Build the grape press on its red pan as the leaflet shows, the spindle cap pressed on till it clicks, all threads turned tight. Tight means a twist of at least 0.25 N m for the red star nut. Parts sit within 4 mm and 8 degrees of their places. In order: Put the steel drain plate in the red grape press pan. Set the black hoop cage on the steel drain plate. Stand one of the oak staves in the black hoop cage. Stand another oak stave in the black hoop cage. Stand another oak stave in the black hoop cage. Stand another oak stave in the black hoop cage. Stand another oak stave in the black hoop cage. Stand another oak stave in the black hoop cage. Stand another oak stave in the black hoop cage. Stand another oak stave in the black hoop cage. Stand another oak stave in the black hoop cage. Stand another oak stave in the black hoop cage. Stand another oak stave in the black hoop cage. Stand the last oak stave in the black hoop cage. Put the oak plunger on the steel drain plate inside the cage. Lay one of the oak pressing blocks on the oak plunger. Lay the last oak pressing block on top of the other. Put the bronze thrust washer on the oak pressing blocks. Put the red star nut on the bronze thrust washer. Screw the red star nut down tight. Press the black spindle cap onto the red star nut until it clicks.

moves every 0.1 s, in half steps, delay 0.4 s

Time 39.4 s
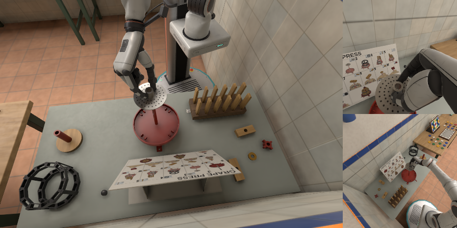C562 R479618338537588471439500421009t521546676i522588677m509564589r486561580l469559572e526529466

R502520502
R500520502
R500518502
R500510502
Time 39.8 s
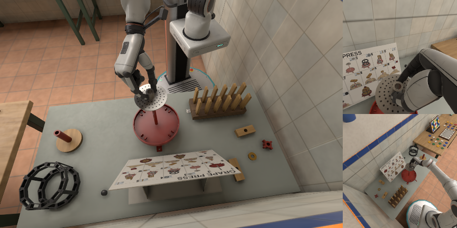C562 R479621339538588471439500421009t521546676i522588677m509564589r486561580l469559572e525529466

hold
R500500500
hold
hold
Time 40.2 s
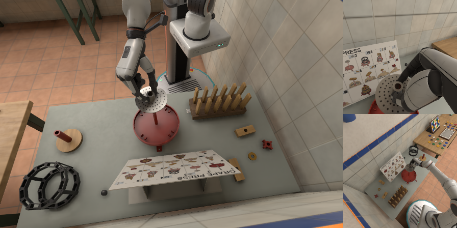C562 R479625339538588471439500421009t522546676i522588677m509564589r486561580l469559572e525529465

hold
hold
R500502500
hold
